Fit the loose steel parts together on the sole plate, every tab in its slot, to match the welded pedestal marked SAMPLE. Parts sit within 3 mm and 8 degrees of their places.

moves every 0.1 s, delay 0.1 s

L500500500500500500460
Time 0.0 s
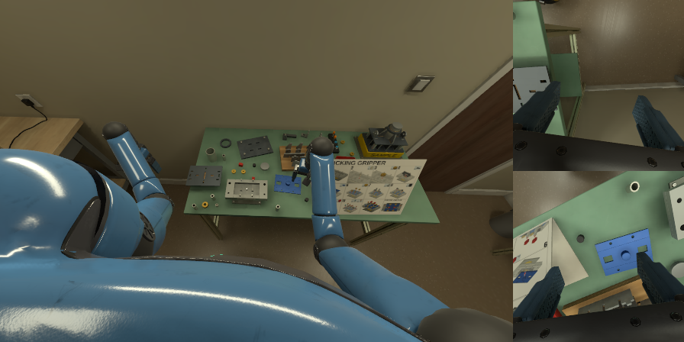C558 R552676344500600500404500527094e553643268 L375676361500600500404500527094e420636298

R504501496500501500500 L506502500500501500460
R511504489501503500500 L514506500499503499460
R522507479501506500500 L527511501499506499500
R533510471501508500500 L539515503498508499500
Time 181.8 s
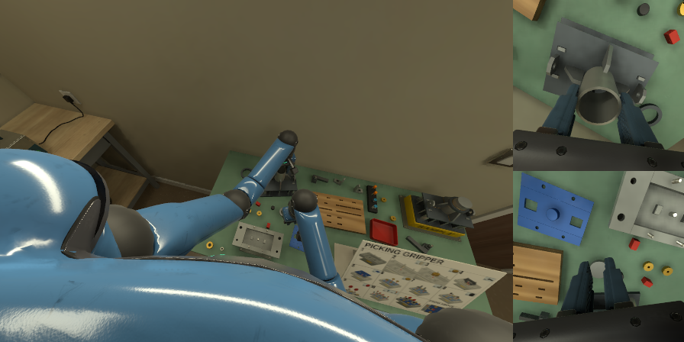C558 R534687303499600504402500482018e554652227 L528691365499600500402499480050e482634300

L500512500500500500513
L500506500
hold
hold
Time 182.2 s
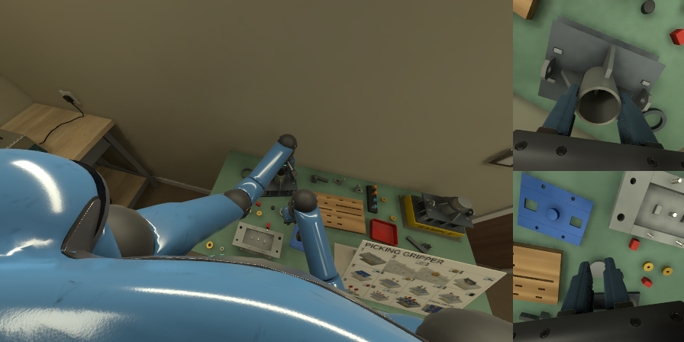C558 R534687303500600504402500482018e554652227 L529696365500600500402500480054e482634301

hold
hold
L500500499
hold
hold
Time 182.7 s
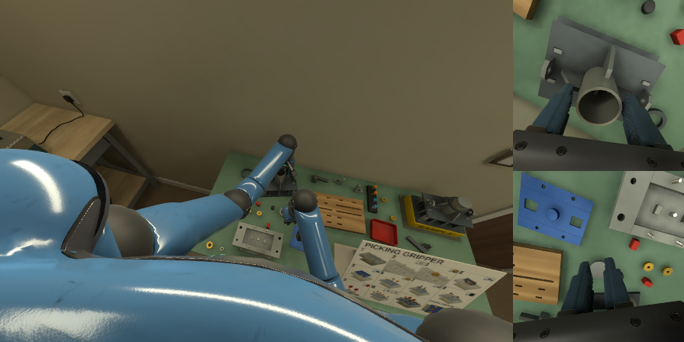C558 R534687303499600504402500482018e554652227 L528696365499600500402499480063e482634301

hold
L500490500
L499479501500500500531
L492475506500499500500
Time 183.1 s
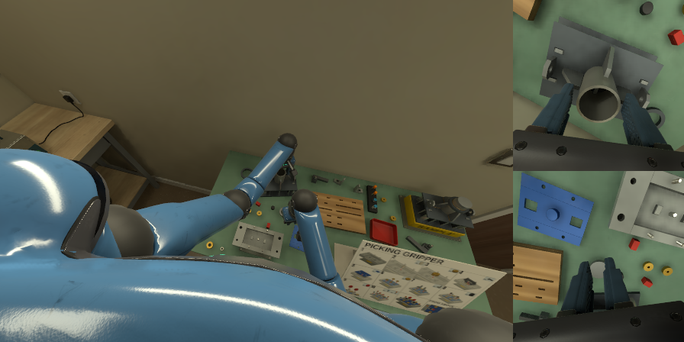C558 R534687303499600504402500482018e554652227 L528693365499600500402499480063e482634300

L483477512500497500500
L469488521501494499500
L457502528501492499500
L451516526501493500500
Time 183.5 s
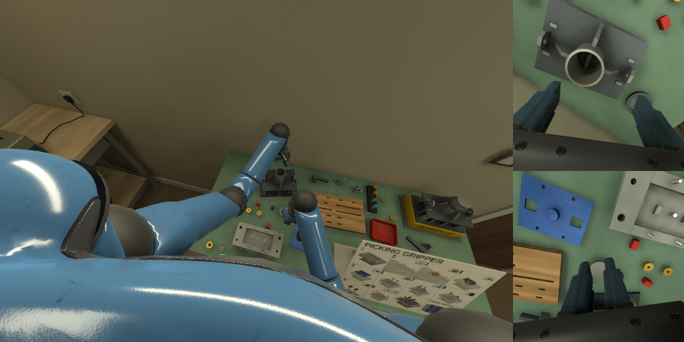C558 R534687303499600504402500482018e553652228 L518686372500600501403501474094e478634303

L451525522501494500500
L452531516500494500500
L453531512500494500500
L460528508500494500500
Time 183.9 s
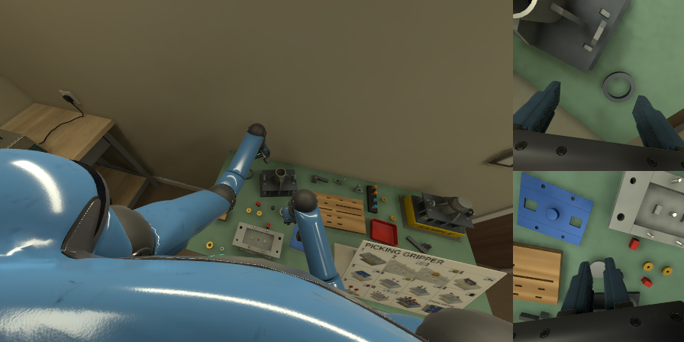C558 R534687303499600504402500482018e554652227 L494699382501600501407501464094e467636306

L468524505499495501500
L481520502499497501500
L492516501
L498509500
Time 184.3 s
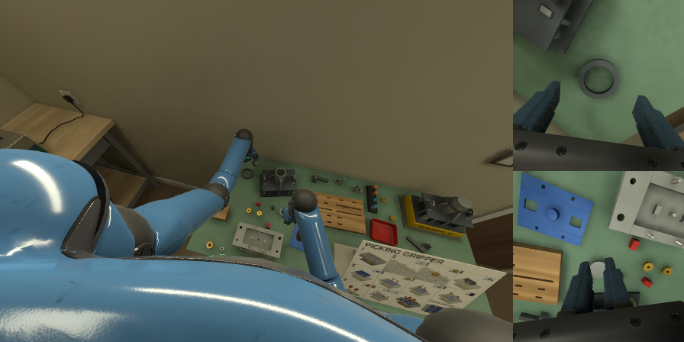C558 R534687303500600504402500482018e554652227 L485708383500600499409500459094e464635307

hold
L501499500
hold
L500501500
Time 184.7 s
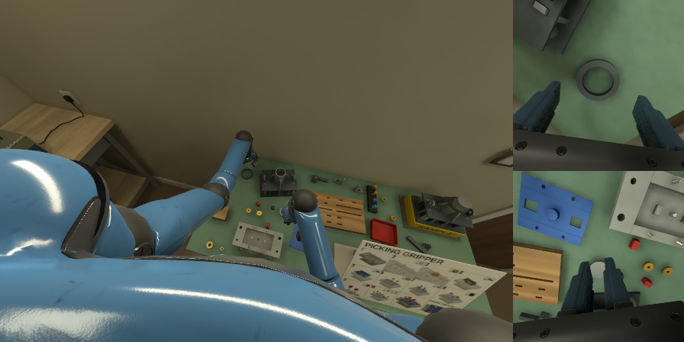C558 R534687303499600504402500482018e554652227 L485709383500600500409500459094e464635308

L500509500
L501517500
L501524500
L500528500
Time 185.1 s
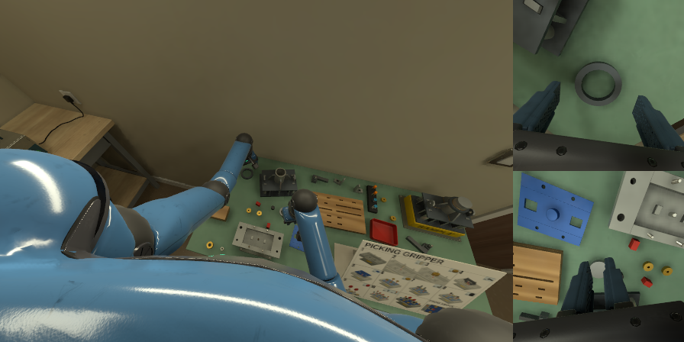C558 R534687303500600504402500482018e554652227 L485714383500600500409500459094e464634309

L500524500
L500516500
L500507500
L500502499
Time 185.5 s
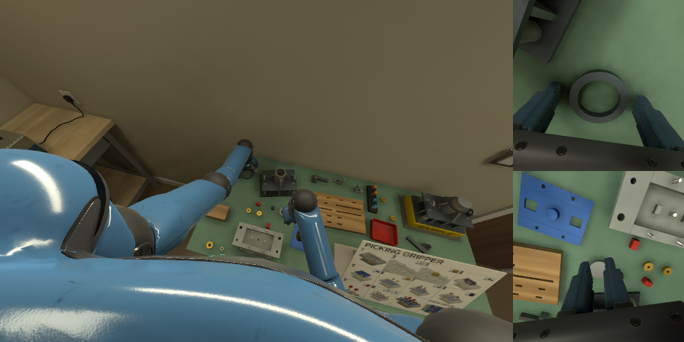C558 R534687303500600504402500482018e554652227 L485724383500600499409500459094e466630314

hold
L500500500501500500467
hold
hold
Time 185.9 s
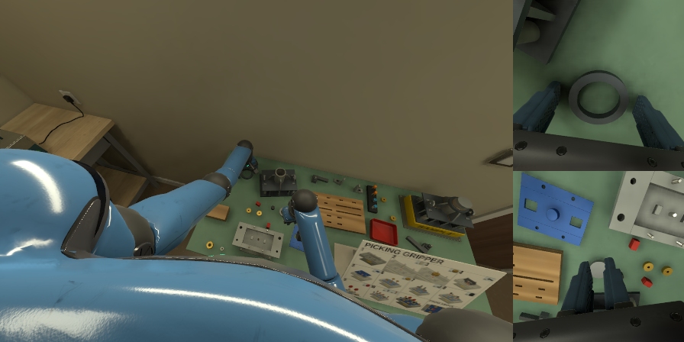C558 R534687303500600504402500482018e554652227 L485724383500600500409500459093e466630314

hold
hold
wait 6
L501500500
hold
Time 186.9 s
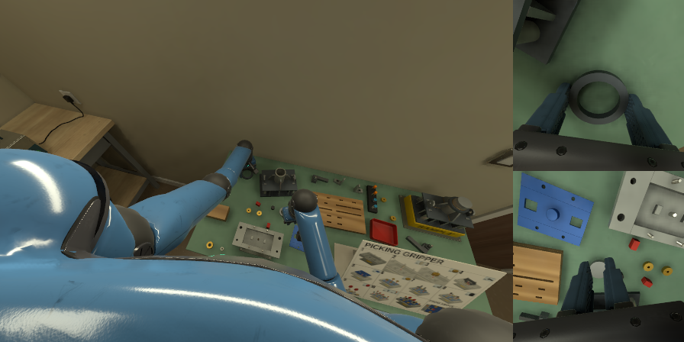C558 R534687303500600504402500482018e554652227 L485724383500600501409500459071e466630314

hold
hold
L500489501
L500478500
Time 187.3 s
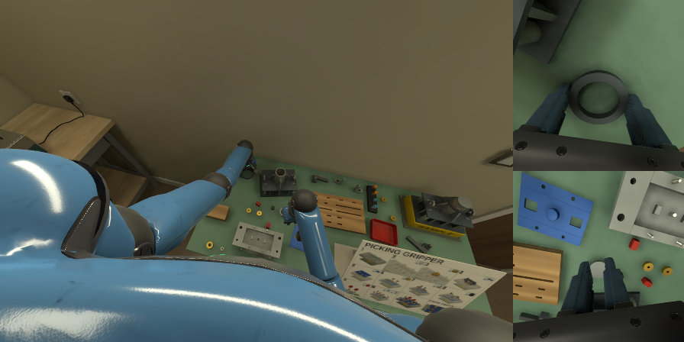C558 R534687303500600504402500482018e554652227 L485722383500600501409500459071e466631313

L500466499
L502458498
L513455495500505500500
L526456492500510500500
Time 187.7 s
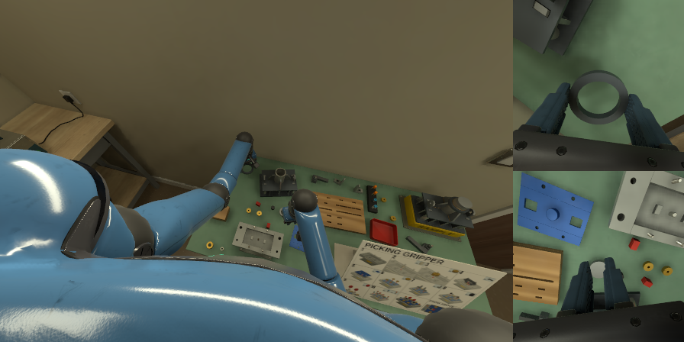C558 R534687303500600504402500482018e554652227 L486708383500600501408501460071e464635307

L537459489500513501500
L543463488500516501500
L547467486500517500500
L548471484500517500500
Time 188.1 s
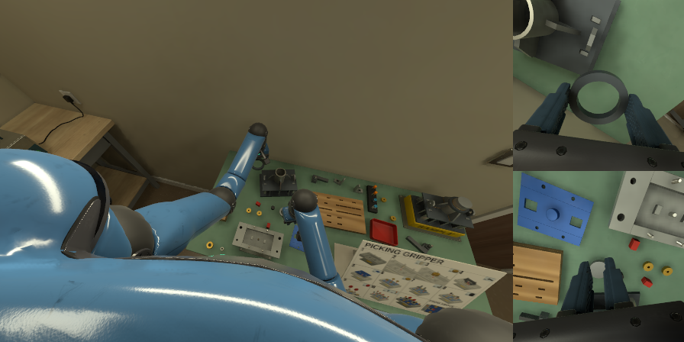C558 R534687303499600504402500482018e554652227 L505689377500600502401500483071e472636304

L547478481500518500500
L546485479499517500500
L538495479499515501500
L529505481499512501500
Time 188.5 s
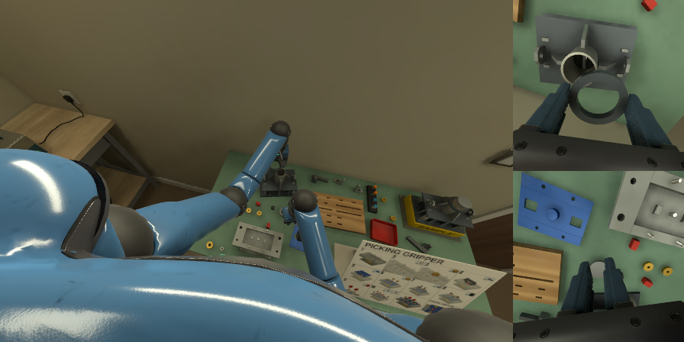C558 R534687303500600504402500482018e554652227 L525683368499600501400499509071e481634302

L516512489499506500500
L505514497
L499509500
hold
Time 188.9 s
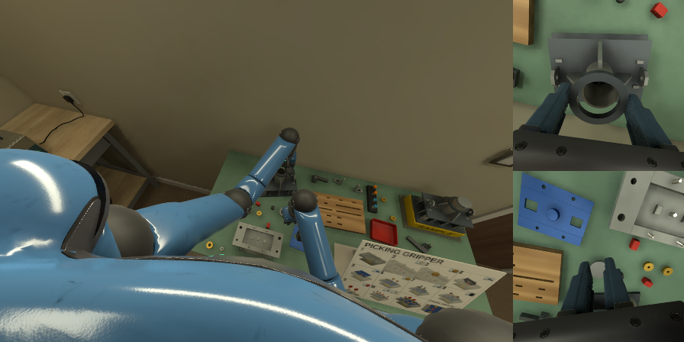C558 R534687303499600504402500482018e553652227 L529688365499600500401499514071e482634301

hold
hold
hold
hold
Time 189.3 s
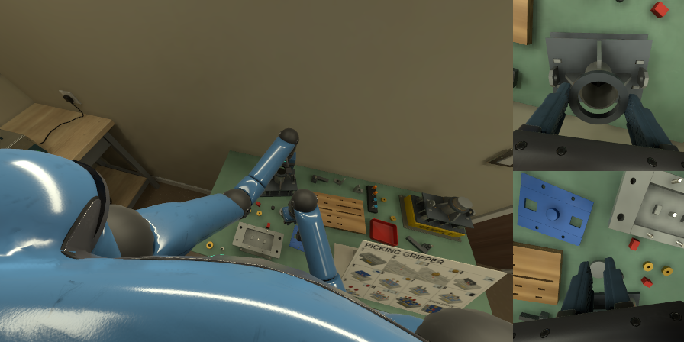C558 R534687303500600504402500482018e554652227 L529688365499600500401499514071e482634301

L500501500496501500500
L500503500493501500500
L500504501495500500500
L500504500
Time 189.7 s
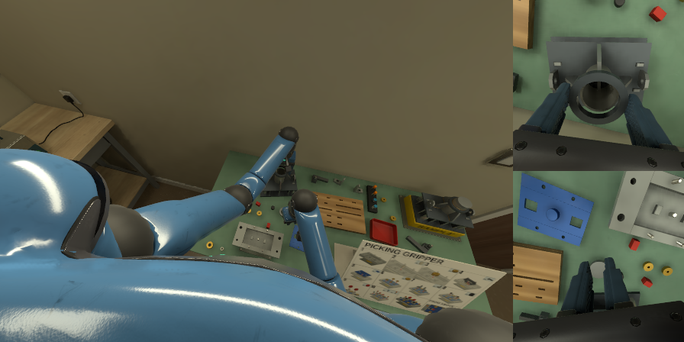C558 R534687303500600504402500482018e554652227 L529689365499600494401500515071e483632303

hold
L500500498
L500501498501500499500
L500502498502500499500
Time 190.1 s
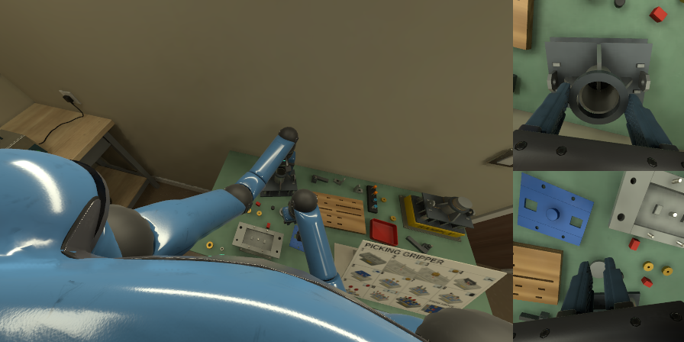C558 R534687303499600504402500482018e554652227 L529690365499600494401500515071e483631304

L500504499503500499500
L500506499503500499500
hold
hold
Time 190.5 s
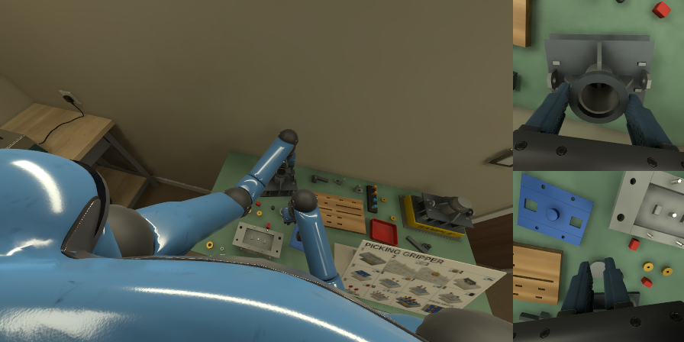C558 R534687303500600504402500482018e554652228 L529691366500600499401500515071e482633302

hold
L500499499500500500500
L500495499501500499500
L500491500
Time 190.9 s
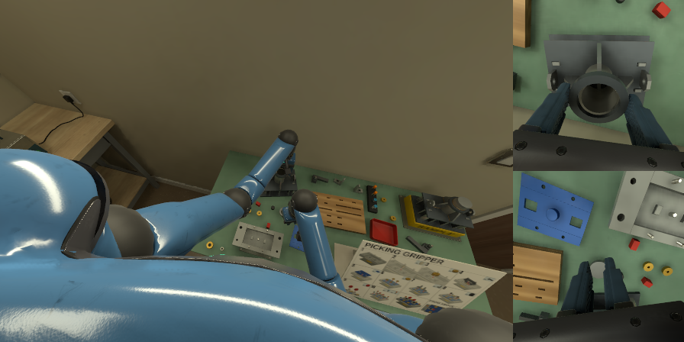C558 R534687303499600503402500482018e554652227 L529690365500600499401500515071e482634301

L500491499501500500500
L499494499
hold
L500499500
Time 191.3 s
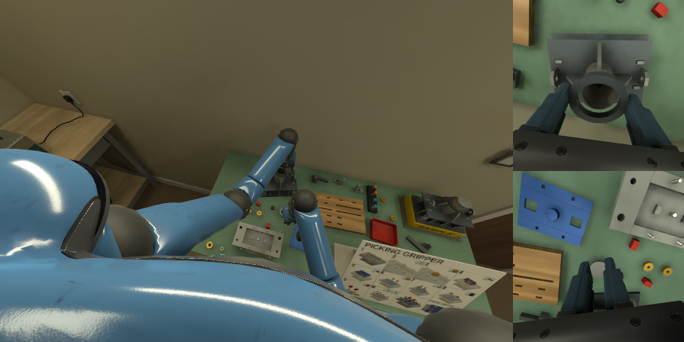C558 R534687303499600504402500482018e554652227 L529687365500600500401500515071e482634301

hold
L500500500501500500500
L500501500504500499500
L500501499507500499500
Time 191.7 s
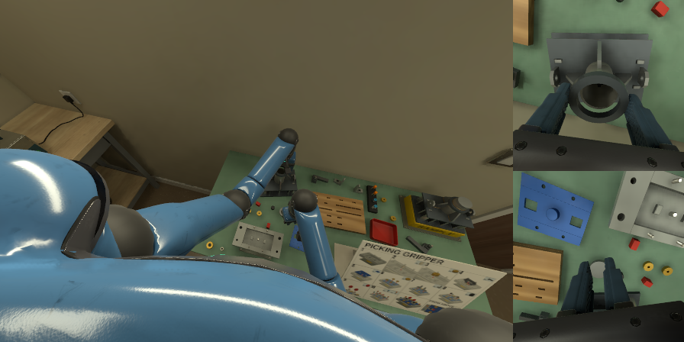C558 R534687303499600504402500482018e554652227 L529688365500600501401500515071e481634300

L500501499508500499500
L500502499509500498500
L500502499509500498500
L500503499507499499500
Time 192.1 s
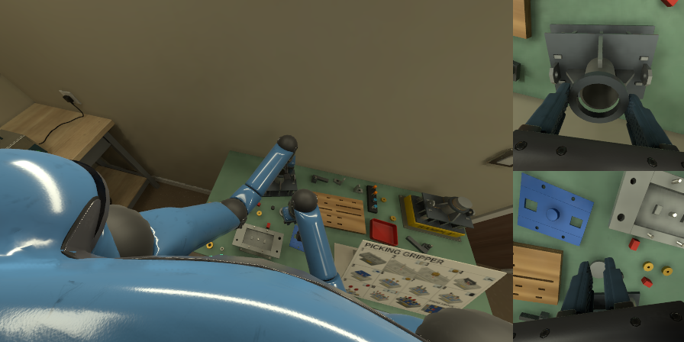C558 R534687303499600504402500482018e554652227 L529689365503599514401500515071e479638295

L500503500504499500500
L500502500
L500502500
hold
